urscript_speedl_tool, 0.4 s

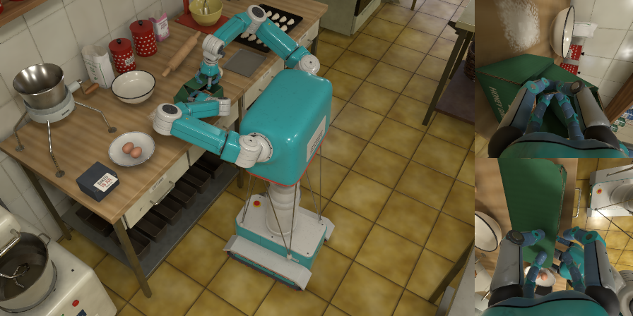R -164 1238 1499, -20 97 13, 14 16 -98, 42, tips 0 -28 123, 28 0 123, 0 28 123, -26 0 123. L -243 1318 1479, -70 34 63, -67 -61 -42, 1, tips 0 7 122, 8 0 123, 0 -7 122, -8 0 123. Base. Camera 1446, -2 76 65, 100 3 0

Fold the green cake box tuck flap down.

speedl(in_tool([0.000, 0.000, -0.002, 0.00, 0.00, 0.00]), a=5) # right
rq_move(169) # right
set_thumb([0.000, 0.000, 0.000]) # right
set_index([0.000, 0.000, 0.000]) # right
set_middle([0.000, 0.000, 0.000]) # right
set_ring([-0.004, 0.000, 0.001]) # right
speedl(in_tool([0.000, 0.000, 0.000, 0.00, 0.00, 0.00]), a=5) # left
rq_move(246) # left
set_thumb([0.003, 0.034, 0.018]) # left
set_index([0.060, 0.003, 0.038]) # left
set_middle([0.005, -0.063, 0.042]) # left
set_ring([-0.061, 0.003, 0.040]) # left
set_base([0.000, 0.000, 0.000])
